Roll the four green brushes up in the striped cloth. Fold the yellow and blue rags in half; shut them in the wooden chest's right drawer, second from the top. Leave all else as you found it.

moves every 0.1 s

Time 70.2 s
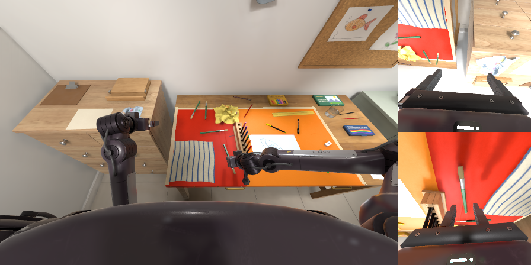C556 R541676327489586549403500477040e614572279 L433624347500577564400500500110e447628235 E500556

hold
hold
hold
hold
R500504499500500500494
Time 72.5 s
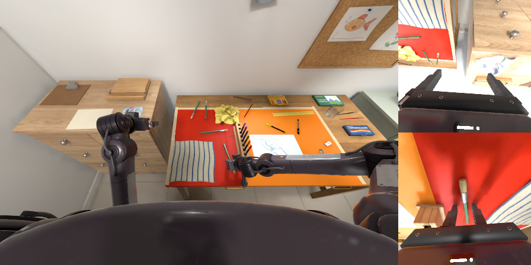C556 R542687327489587549403500478034e611577280 L433624347500577564400500500110e447628235 E500556

R500503499
R500504499
R500500499
hold
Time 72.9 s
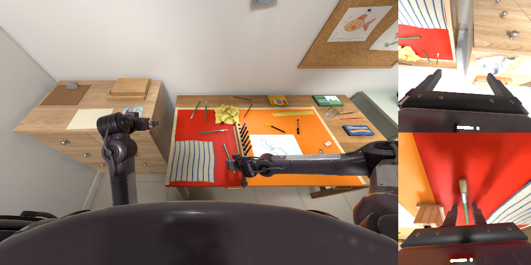C556 R542687327489587549403500478034e611577280 L433624347500577564400500500110e448628235 E500556

hold
hold
hold
hold
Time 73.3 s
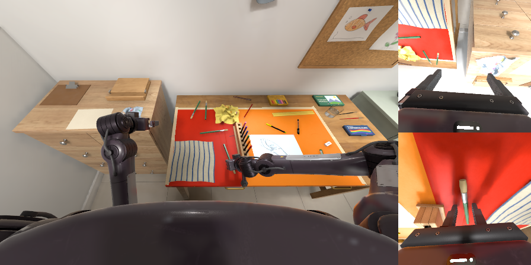C556 R542687327489587549403500478034e611577280 L433624347500577564400500500110e448628235 E500556

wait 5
R499499499
R498498499500500500497
R498498500500500500497
R499498500
hold
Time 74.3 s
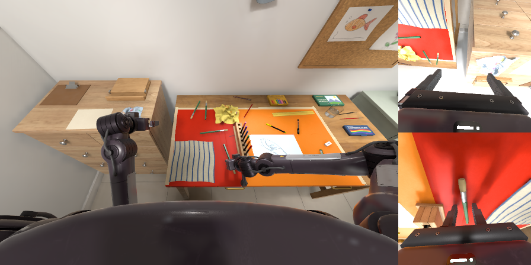C556 R541686327489587549403500478034e611577280 L433624347500577564400500500110e447628235 E500556

hold
R500499499500500500497
hold
R499500499500500500497
